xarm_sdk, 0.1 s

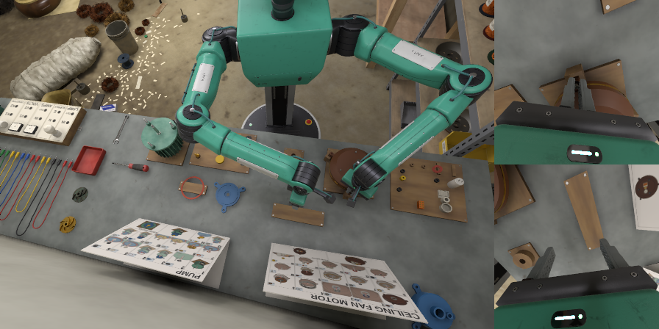R 632 46 933, 0 0 -100, 93 -36 0, 80. L 597 254 856, 0 1 -100, -67 -74 -1, 8. Base. Camera 864 -38 1810, -38 -11 -92, -2 99 -12
right.set_servo_cartesian([632.3, 46.3, 933.5, 180.0, -0.2, 68.9])
right.set_gripper_position(619)
left.set_servo_cartesian([597.5, 253.9, 855.6, -179.6, 0.3, -42.0])
left.set_gripper_position(60)
base.move(0.0, 0.0, 0.0)

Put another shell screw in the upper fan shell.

right.set_servo_cartesian([632.4, 46.3, 933.8, 180.0, -0.2, 68.9])
left.set_servo_cartesian([596.6, 252.4, 854.3, -180.1, 0.1, -46.5])
left.set_gripper_position(176)
base.move(0.0, -0.1, 0.0)
